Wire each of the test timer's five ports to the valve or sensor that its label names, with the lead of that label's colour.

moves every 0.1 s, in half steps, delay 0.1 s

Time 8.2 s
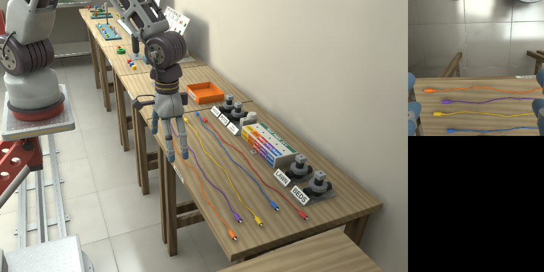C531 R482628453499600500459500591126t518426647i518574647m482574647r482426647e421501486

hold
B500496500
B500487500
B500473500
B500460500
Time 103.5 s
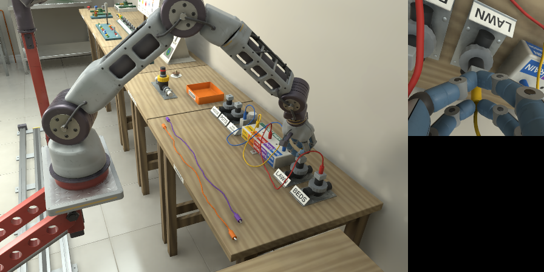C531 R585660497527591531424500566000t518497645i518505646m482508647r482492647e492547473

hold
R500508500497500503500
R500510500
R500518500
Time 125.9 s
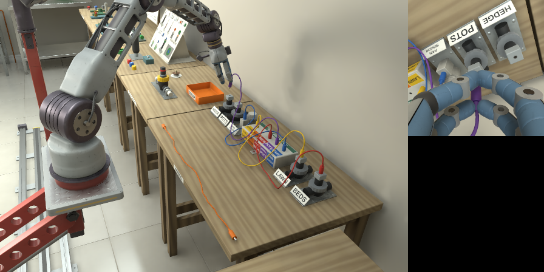C531 R530643603536593499504500600000t518498646i518507647m482508646r482491646e458546532

R545550500
R518534498
hold
hold
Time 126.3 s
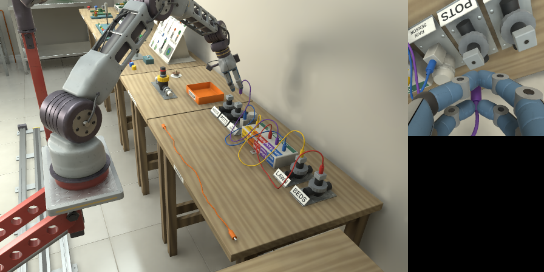C531 R539650604540592499501500600000t518498646i518507647m482508646r482491646e463553535

hold
hold
hold
R495518496
R491534495
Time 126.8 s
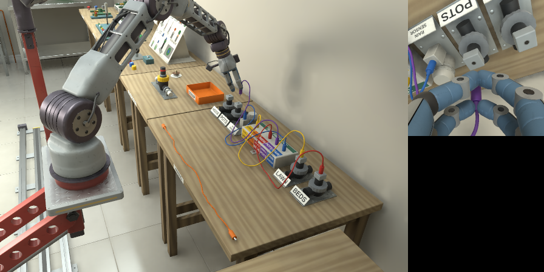C531 R539652603540592499501500600000t518498646i518507647m482508646r482491646e463553535

R493540495
R497532497
R499526497
R498520499
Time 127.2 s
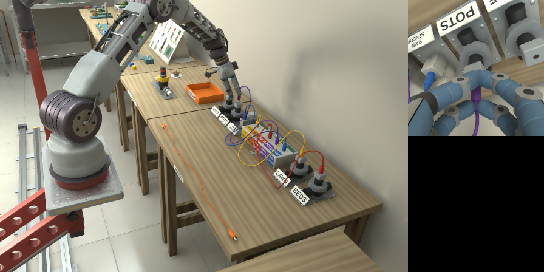C531 R538658603540592499501500600000t518498646i518507647m482508646r482491646e464554536

R500514500
R500510500
R500510500500502500500
hold
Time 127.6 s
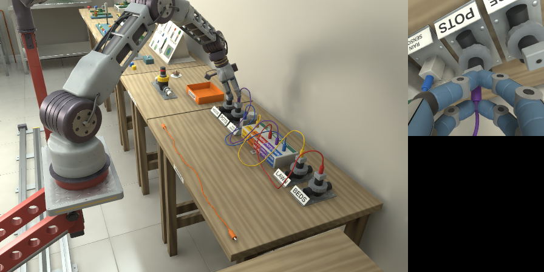C531 R538660603541591500501500600000t518498646i518507647m482508646r482491646e464555537

hold
hold
R501508498499498502500
R501510498
R500518500500498504500
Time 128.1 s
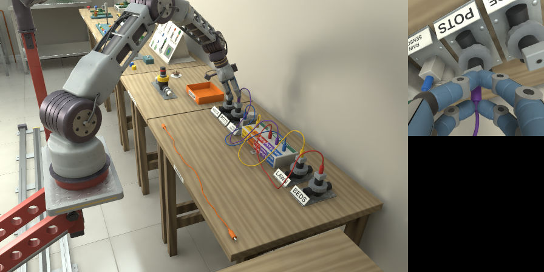C531 R538660603541591499502500600000t518498646i518507647m482508646r482491646e464555537

R498524499
R499528497499500502500
R501526498r500546461
R501526498
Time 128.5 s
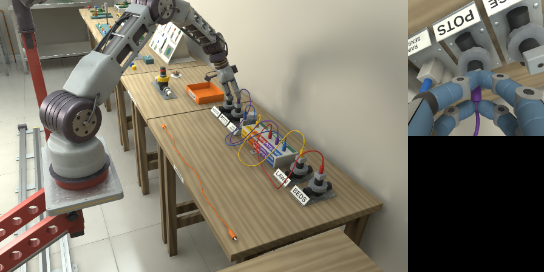C531 R537662603541591500501500600000t518498646i518507647m482509646r482491646e465556537

hold
R501520498
R501514498
R501508498
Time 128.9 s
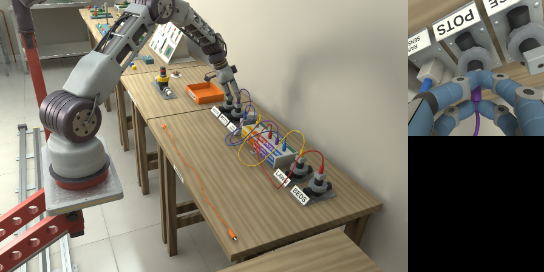C531 R537662603541591500501500600000t518498646i518507647m482509646r482491646e464556537

R501504498
hold
hold
R503502499t500532476i500454461m500457466r500543466
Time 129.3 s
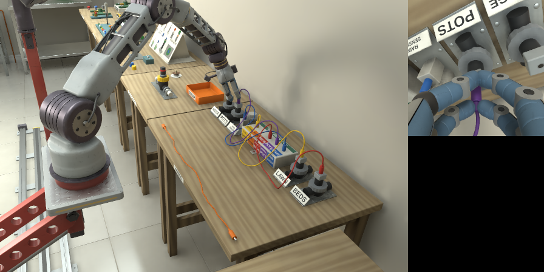C531 R537662603540591500501500600000t518498646i518507647m482509646r482491646e465556537

R502502501t500516489i500472481m500473484r500527484
Rt500495498i500498496m500497497r500503497
R500498500t500495500i500500499m500498500r500502500
R492476499t500494501i500504501m500502501r500498501
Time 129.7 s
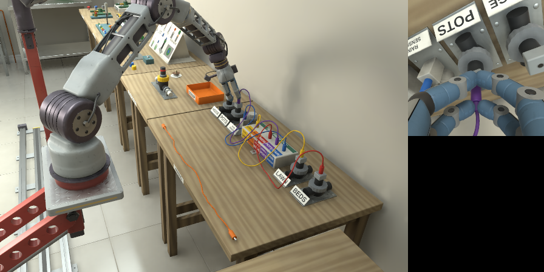C531 R537662603540592500501500600000t518494646i518506646m482509645r482491646e465556537

R480448497t500493501i500507501m500506501r500495501
R458420492499498502500t500490500i500510500m500510500r500490500
R441410480500494504500t500499500i500502500m500501500r500499500
R442420444500488511500t500499500i500502500m500501500r500499500
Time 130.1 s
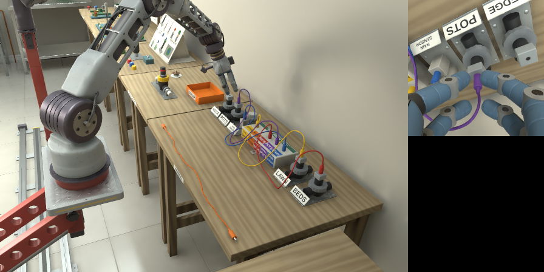C531 R531650602539592500500500600013t518485646i518514646m482516646r482485646e461550534

R458446407498482516500t500497500i500504500m500502500r500497500
R481472381497472525500t500492500i500508500m500507500r500492500
R495490372496464528500t500492500m500507500
R508500368493460534500
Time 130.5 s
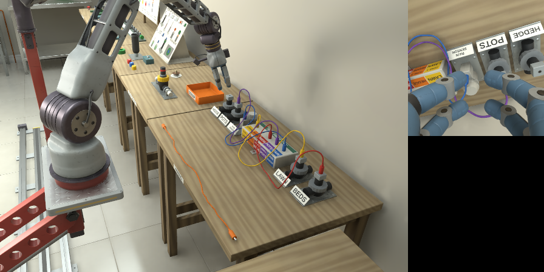C531 R524640582526596505483500599021t518481647i518518646m482518647r482481646e454534518

R509500371489456534500
R512502374486454535500i500501500
R509502377483454534500
R510504378479454533500
